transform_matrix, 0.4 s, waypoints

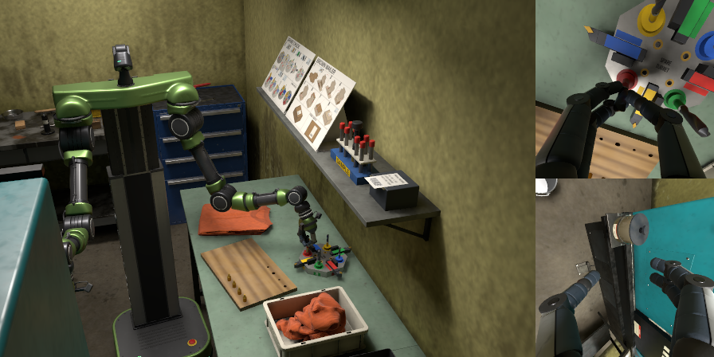R 777 -341 250, 67 -7 -74, 74 -7 67, 70, tips 0 -44 146, 12 43 147, -12 43 147. L 428 639 94, -15 6 -99, 94 33 -12, 0, tips 0 8 145, 12 -11 148, -12 0 143. Base. Camera 2133 -184 1386, -83 31 -46, 36 93 -1
right matrix: 0.098 0.735 0.671 0.777 0.995 -0.067 -0.072 -0.341 -0.008 0.675 -0.738 0.250; gripper: 0.070; thumb: 0.000 -0.044 0.146; index: 0.012 0.043 0.147; middle: -0.012 0.043 0.147
left matrix: -0.318 0.936 -0.148 0.428 0.942 0.330 0.057 0.639 0.102 -0.121 -0.987 0.094; gripper: 0.000; thumb: 0.000 0.008 0.145; index: 0.012 -0.011 0.148; middle: -0.012 0.000 0.143
base: 0.000 0.000 0.000

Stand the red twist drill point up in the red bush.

right matrix: 0.098 0.735 0.671 0.777 0.995 -0.067 -0.072 -0.341 -0.008 0.675 -0.738 0.251; thumb: 0.000 -0.045 0.146; index: 0.012 0.044 0.147; middle: -0.012 0.044 0.147
left matrix: -0.318 0.937 -0.147 0.429 0.943 0.329 0.058 0.639 0.103 -0.120 -0.987 0.083; thumb: 0.000 -0.002 0.140; index: 0.012 0.010 0.137; middle: -0.012 0.003 0.142
